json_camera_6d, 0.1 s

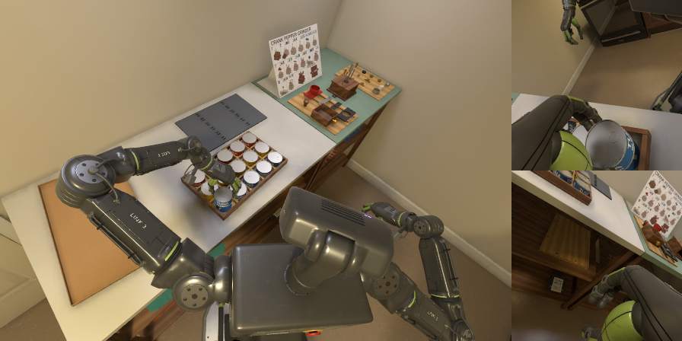R 437 196 943, -17 53 83, -43 -80 42, 28, tips 15 25 124, 24 68 125, 6 69 125, -10 40 66, -22 39 59. L -116 79 874, -9 66 75, -100 -8 -6, 58, tips 15 -10 124, 24 -84 125, 6 -81 125, -10 -42 56, -22 -42 51. Base. Camera 851, 12 -59 -80
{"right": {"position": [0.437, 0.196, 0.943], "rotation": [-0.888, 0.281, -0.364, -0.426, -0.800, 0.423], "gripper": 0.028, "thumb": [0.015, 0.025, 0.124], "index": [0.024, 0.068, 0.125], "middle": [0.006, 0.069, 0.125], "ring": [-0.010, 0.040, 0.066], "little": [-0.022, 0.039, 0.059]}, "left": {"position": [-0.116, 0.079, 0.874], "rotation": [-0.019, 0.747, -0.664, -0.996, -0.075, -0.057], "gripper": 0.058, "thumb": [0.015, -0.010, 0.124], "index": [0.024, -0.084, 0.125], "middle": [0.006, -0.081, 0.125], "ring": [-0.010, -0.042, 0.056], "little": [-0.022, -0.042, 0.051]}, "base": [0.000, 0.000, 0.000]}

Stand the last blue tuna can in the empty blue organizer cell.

{"right": {"position": [0.437, 0.196, 0.943], "rotation": [-0.888, 0.282, -0.363, -0.426, -0.800, 0.422], "gripper": 0.028, "thumb": [0.015, 0.025, 0.124], "index": [0.024, 0.069, 0.125], "middle": [0.006, 0.069, 0.125], "ring": [-0.010, 0.040, 0.065], "little": [-0.022, 0.039, 0.059]}, "left": {"position": [-0.116, 0.085, 0.881], "rotation": [-0.019, 0.747, -0.665, -0.996, -0.075, -0.057], "gripper": 0.043, "thumb": [0.016, -0.027, 0.122], "index": [0.023, -0.074, 0.124], "middle": [0.006, -0.074, 0.123], "ring": [-0.010, -0.042, 0.056], "little": [-0.022, -0.042, 0.051]}, "base": [0.000, 0.000, 0.000]}
